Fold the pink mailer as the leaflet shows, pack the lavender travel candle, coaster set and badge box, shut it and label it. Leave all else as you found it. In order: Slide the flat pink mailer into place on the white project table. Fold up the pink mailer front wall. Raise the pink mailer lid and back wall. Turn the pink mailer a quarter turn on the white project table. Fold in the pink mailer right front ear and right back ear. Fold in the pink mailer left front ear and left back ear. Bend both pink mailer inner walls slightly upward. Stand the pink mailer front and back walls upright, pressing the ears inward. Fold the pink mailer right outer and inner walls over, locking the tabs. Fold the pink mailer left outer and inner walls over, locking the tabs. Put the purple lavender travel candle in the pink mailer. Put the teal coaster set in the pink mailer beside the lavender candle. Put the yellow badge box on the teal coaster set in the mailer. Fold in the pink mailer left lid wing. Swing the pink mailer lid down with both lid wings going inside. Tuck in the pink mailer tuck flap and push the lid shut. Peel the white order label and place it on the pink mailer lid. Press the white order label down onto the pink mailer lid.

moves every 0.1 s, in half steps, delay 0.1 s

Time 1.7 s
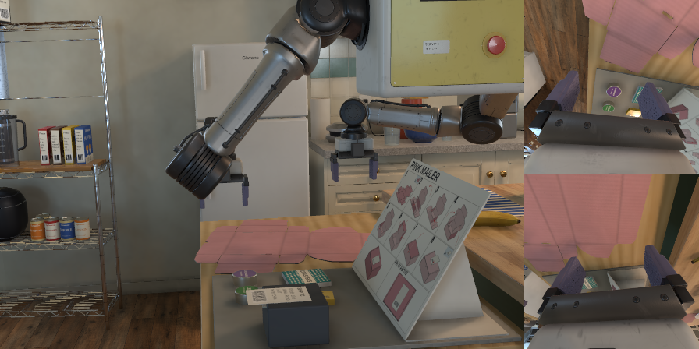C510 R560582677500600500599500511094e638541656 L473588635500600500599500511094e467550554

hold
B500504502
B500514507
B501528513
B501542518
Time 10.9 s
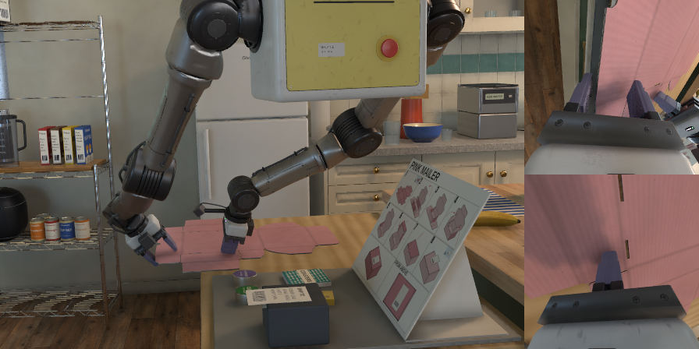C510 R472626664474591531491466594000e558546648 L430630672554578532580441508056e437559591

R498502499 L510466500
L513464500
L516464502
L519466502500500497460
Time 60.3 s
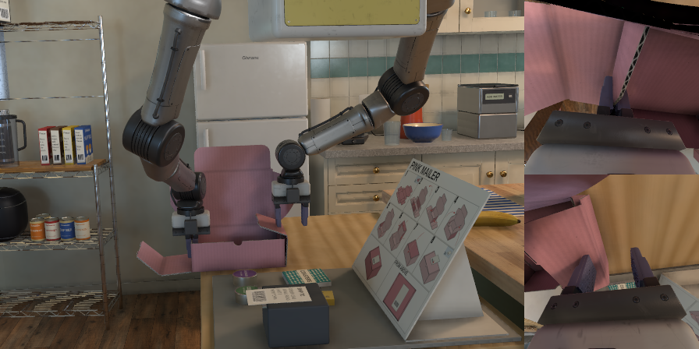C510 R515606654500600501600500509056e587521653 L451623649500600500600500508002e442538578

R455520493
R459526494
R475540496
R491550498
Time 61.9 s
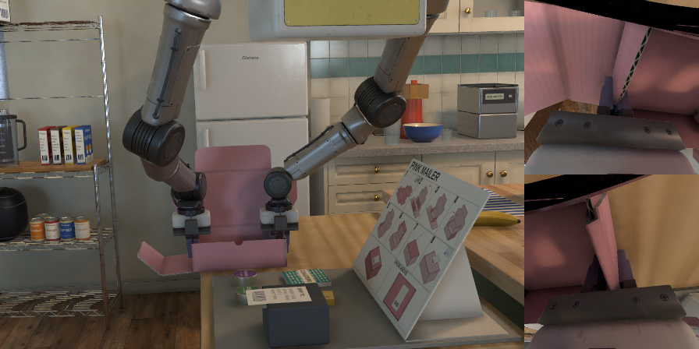C510 R507624654500600501600500508020e571527643 L451623649500600500600500508002e443538578

hold
hold
hold
hold
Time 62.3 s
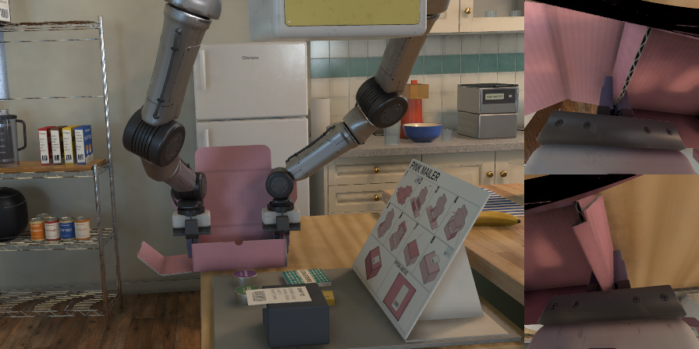C510 R508624654500600501600500508010e572527643 L451623649500600500600500508002e443538578

hold
hold
hold
hold
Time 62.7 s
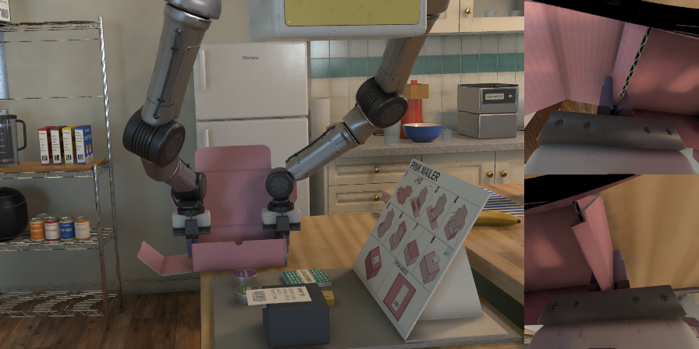C510 R508624654500600501600500508009e572527643 L451623649500600500600500508002e442538578

R500510500499498502506
R500518500
R501522498
R501526498500500500506
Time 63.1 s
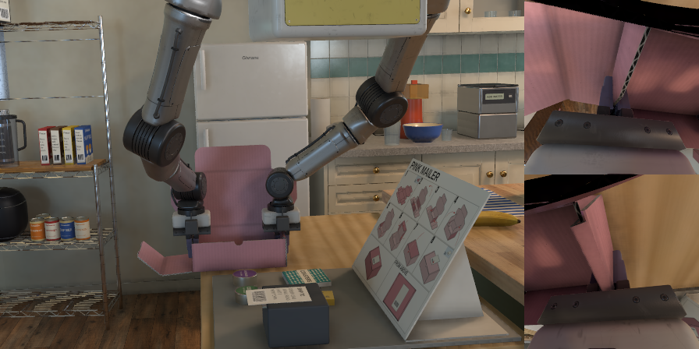C510 R508624654500600501600500509010e572527643 L451623649500600500600500508002e443537578

hold
R501520498500498500529
hold
hold
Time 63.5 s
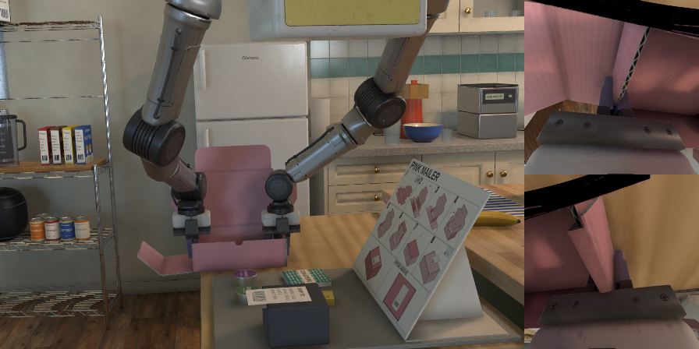C510 R508625654500600500600500509018e571528642 L451623649500600500600500508002e442538578

R501518498500500500500
hold
hold
R503516500
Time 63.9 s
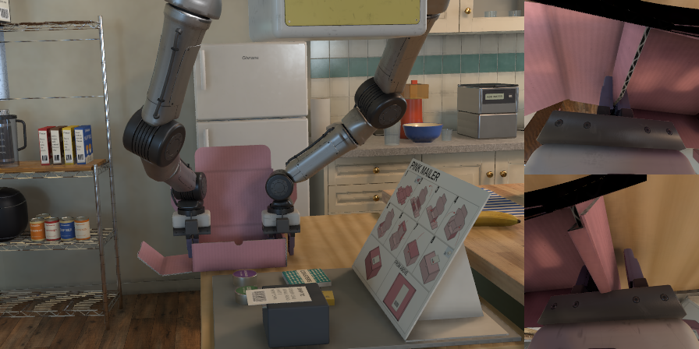C510 R508625654499600500600501509039e571528642 L451623649500600500600500508002e442538578

R501514498502500494500
R503512500501500488500
R506510499502500481500
R508510499503500477500
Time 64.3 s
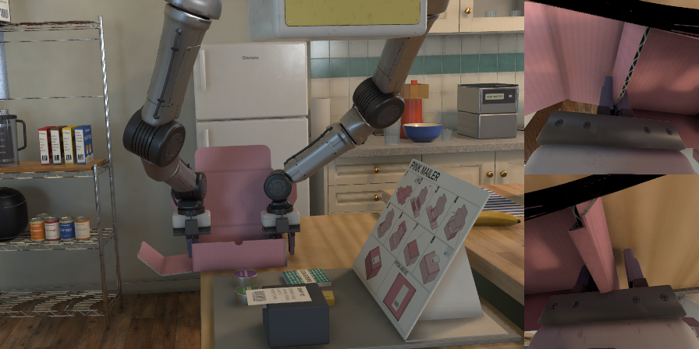C510 R509625654504600500599496509039e570528642 L451623649500600500600500508002e442538578

R506516499503502482500
R501520498502502491500
hold
hold
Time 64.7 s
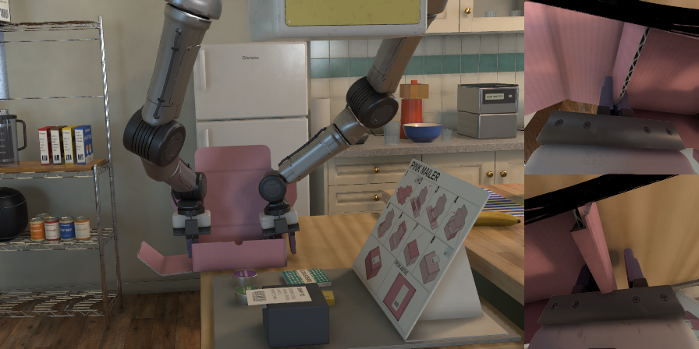C510 R510625654513599501599487509039e565527641 L451623649500600500600500508002e442538578

R500520497
hold
hold
hold
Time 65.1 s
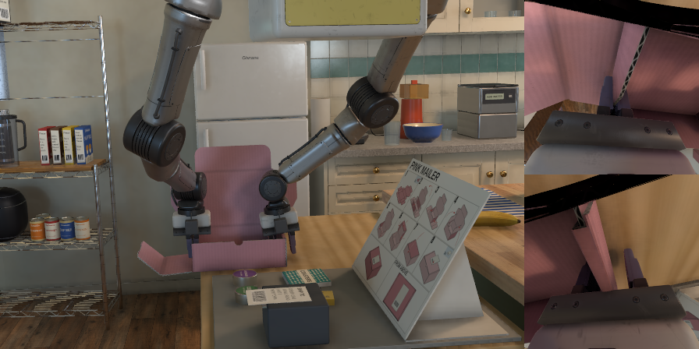C510 R510625654512599502599488509039e566527641 L451623649500600500600500508002e442538578

R492502497500500507500 L498506496498500499540
R488486496498500519470 L498506496498500499540
R492482497497500518500e533492520 L498506496500500500540
R500484500497500510500 L500496497499500502540
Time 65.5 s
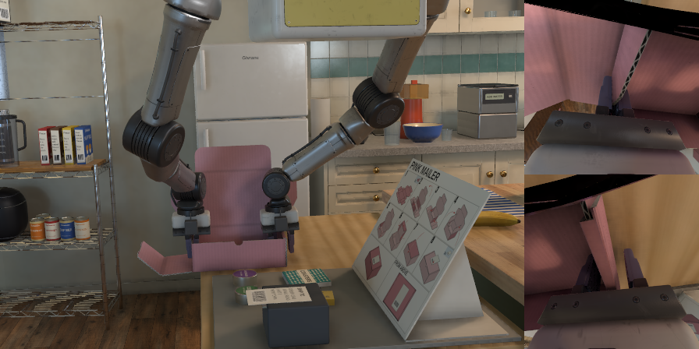C510 R508623654503600501600497509039e570527643 L451624649500600500600500508009e442538578

R500492500499500504500 L499448502500504500540
L496406502500512500537e448484472
L501412498500536500500
R502500501 L509440502498560499500
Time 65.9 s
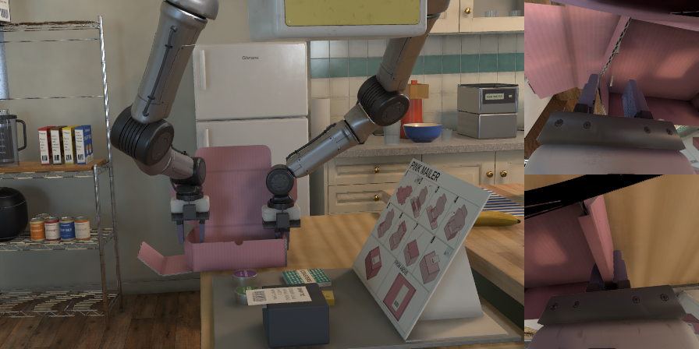C510 R508622653500600500600500509010e573526645 L451611648500600500600500501045e437536574

R523502503500500500497 L517472501498576499500
R542502505 L517492501500582500500
R559502505 L519502502500582500500
R568500507500500500505 L519504502498582499500
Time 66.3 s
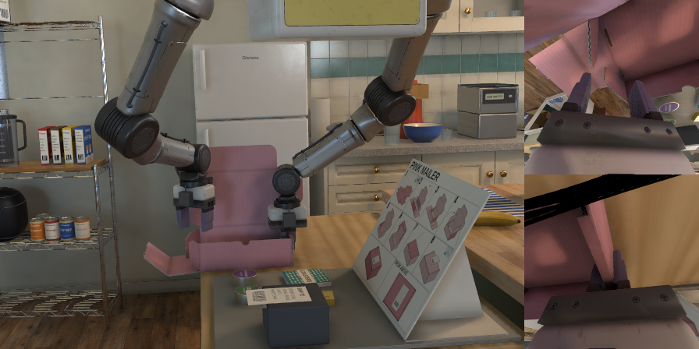C510 R514622654500600500600500509010e578526646 L454606649500600500585500447060e429532576

R572500508 L519506502498582499500
R571502507e559490512 L519506502501584498500
R561502506 L517506501501584498500
R548500507 L514508501500576500500
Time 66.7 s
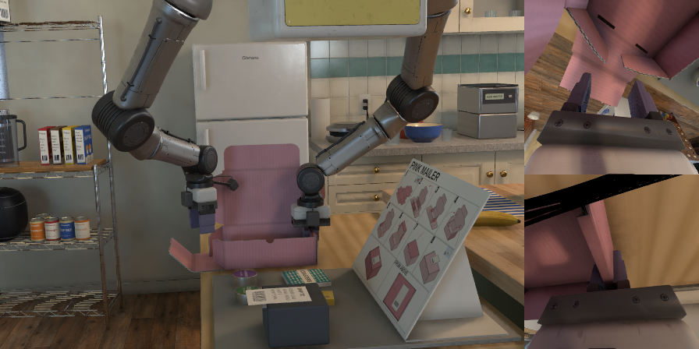C510 R529622655499600500600500509010e592525648 L458607649500600500538500407060e426529580

R528500504 L509522502500548500500
L506538499
L501546498500502500500
L500544500
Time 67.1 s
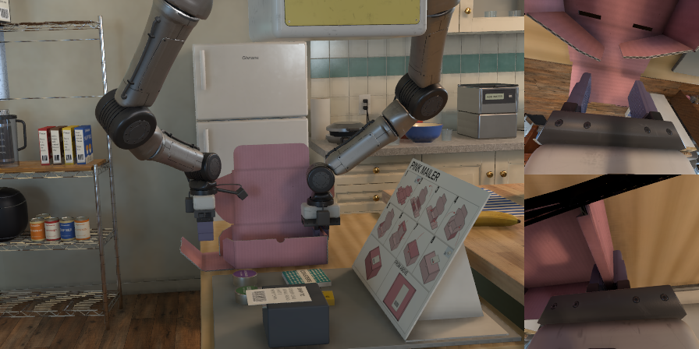C510 R534622656500600500600500509010e598524649 L460612649500600500509500400060e427528584

L500528500
hold
hold
hold
L532506504500502500497
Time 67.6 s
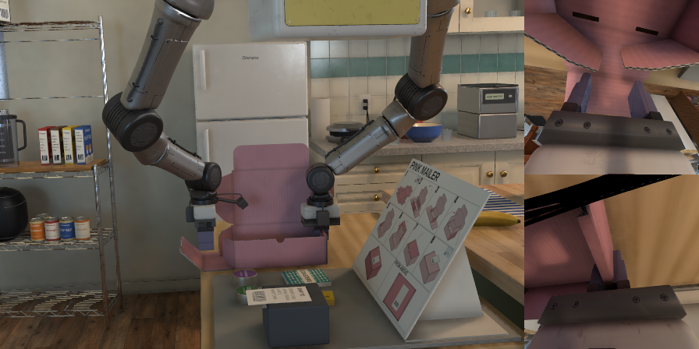C510 R534622656500600500600500509010e597524649 L460617649500600500509500400060e430530585

L564510509500502500503
L580512511500502500500
R503500500 L572514508500502500516
L564514506
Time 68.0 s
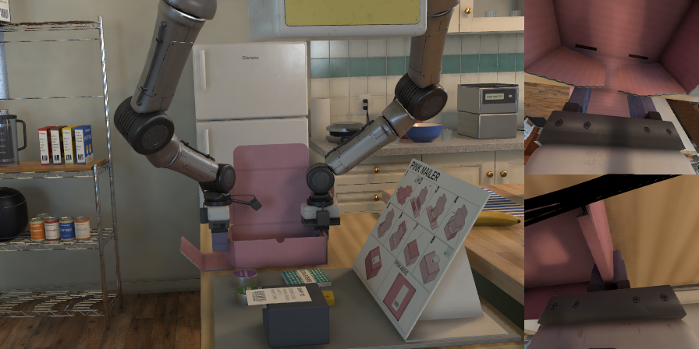C510 R534622656500600500600500509010e597524649 L471619650500600500508500400057e437532588

L562514505500500500535
R498500499 L555512504
L549508502500500500519
L536504502
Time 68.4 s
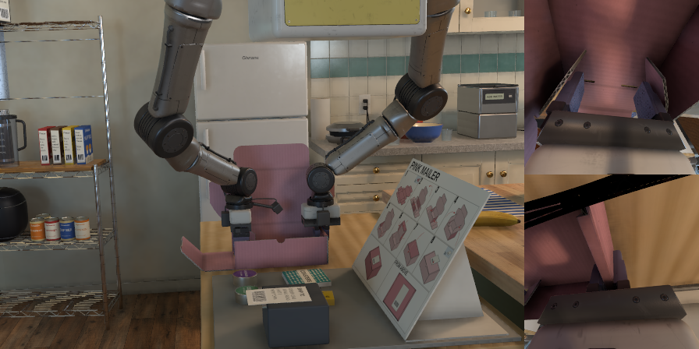C510 R534622656500600500600500509010e597524649 L483622651500600499508500400084e447535591

L523502503
L510500507
L501500508
L501500496
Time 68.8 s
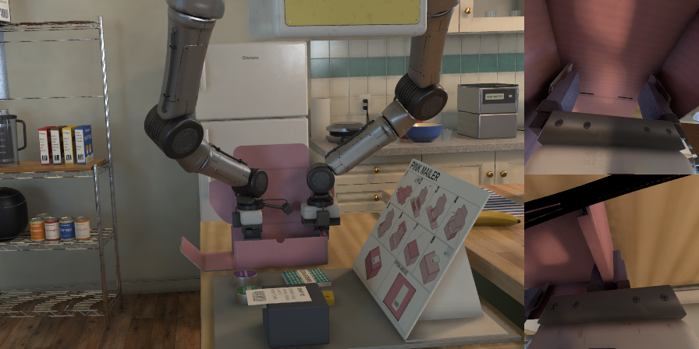C510 R534622656500600500600500509010e597524649 L489622652500600499508499400094e451535593

L496498482
L463494486
L421490497500500500490
L392482500500500500486
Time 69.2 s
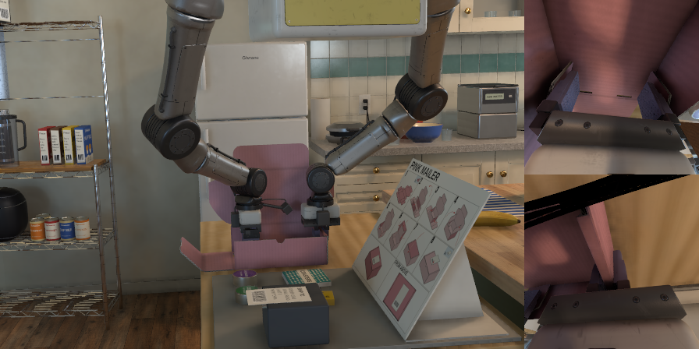C510 R534622656500600500600500509010e597524649 L487622650500600500508500400094e448535591

L388474494500494500462
L405462492500470500500
L424452494500444500500
L435460496500430500500
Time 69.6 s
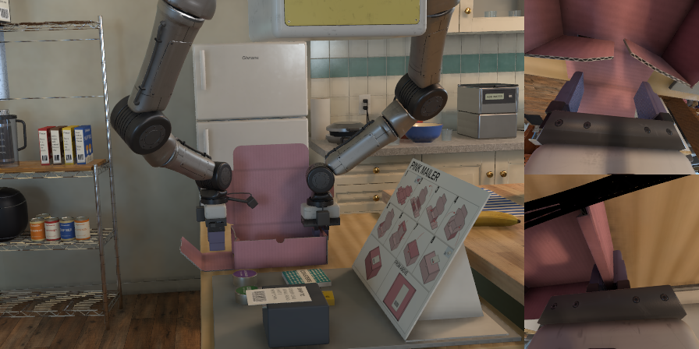C510 R534622656500600500600500509010e597524649 L464616650500600500517500401076e433531585

L436472494500428500500
L436486494500428500500
L434496494500428500500
L434502494500428500500
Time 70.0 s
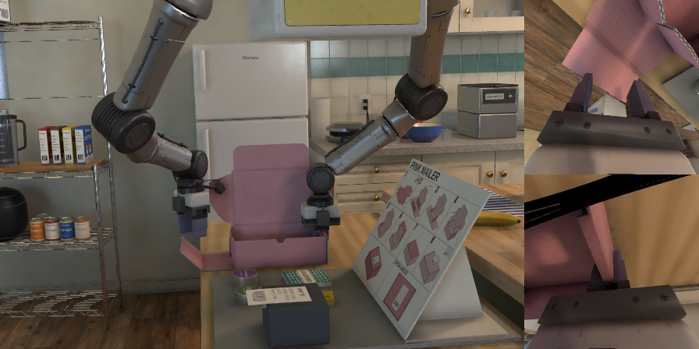C510 R534622656500600500600500509010e598524649 L450609649500600500565500424056e427530578

L434504494500428500500e491498485
L438514495499428502500
L444530497499430502500
L460562497500436500500
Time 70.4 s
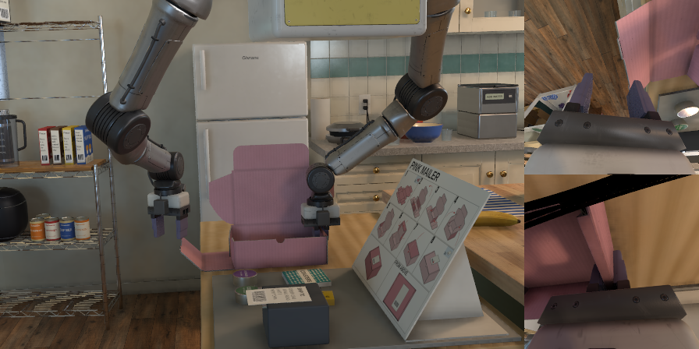C510 R534622656500600500600500509010e597524649 L436610648500600500595500469056e425530575

L477582497500444500500
L504562498500466500500
L523526503
L530496503
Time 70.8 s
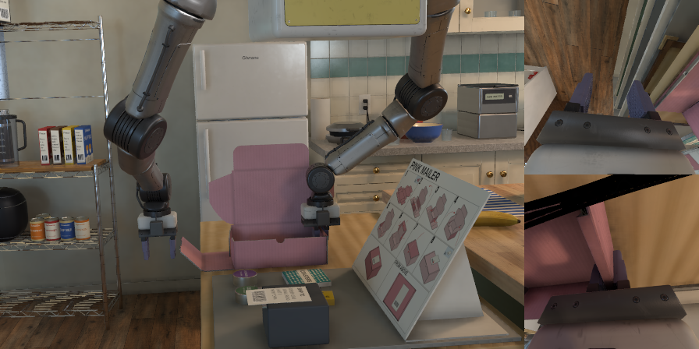C510 R534622656500600500600500509010e597524649 L431624647501600499600499508056e434533579

L538480504
L543480503
L548488504
L550498503
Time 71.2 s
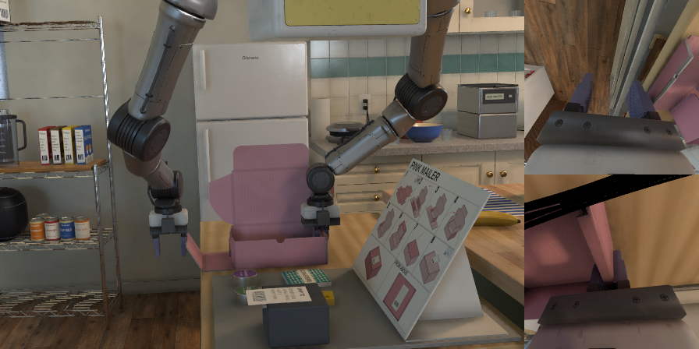C510 R534622656500600500600500509010e597524649 L438622648500600499600500508055e435535577

L550500503
L538490504
L523474503
L519466502
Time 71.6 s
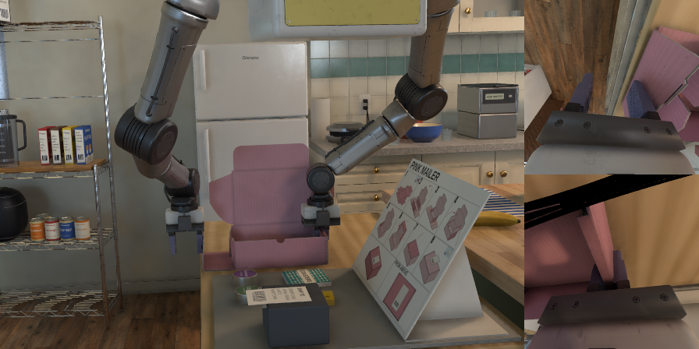C510 R534622656500600500600500509010e597524649 L448620649500600499600500508055e439536577

L526466502
L536464502
L543464503
L552468505
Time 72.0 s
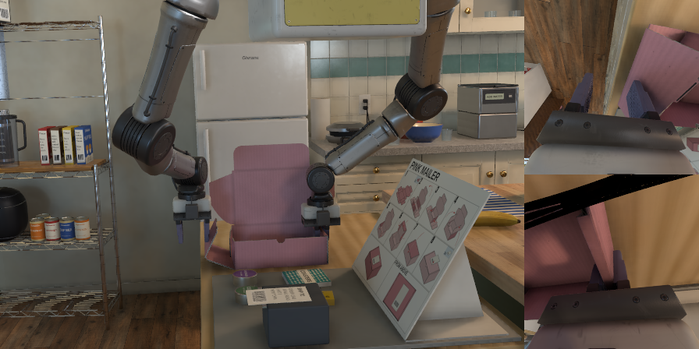C510 R534622656500600500600500509010e597524649 L453613649500600499600500508055e438536575

L559474505
L566484506
L564492506
L539498502
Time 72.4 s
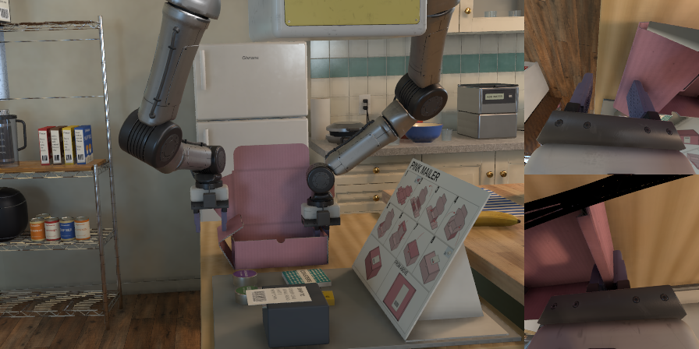C510 R534622656500600500600500509010e597524649 L465607650500600499600500508055e442538575

hold
L498502499
hold
L504502501
